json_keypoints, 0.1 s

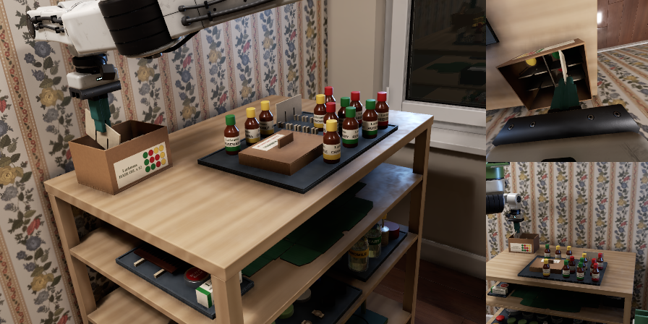R 921 166 138, 4 -1 -100, -1 100 -1, 2. Base. Camera 50 644 412, 64 -67 -38, -74 -66 -8
{"arm": {"points": [916.3, 167.4, 257.6, 921.3, 155.2, 137.8, 921.1, 177.0, 137.5]}, "base": [0.0, 0.0, 0.000]}

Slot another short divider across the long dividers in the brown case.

{"arm": {"points": [919.3, 167.0, 271.8, 922.5, 155.8, 152.0, 922.6, 175.8, 151.8]}, "base": [0.1, 0.1, 0.000]}
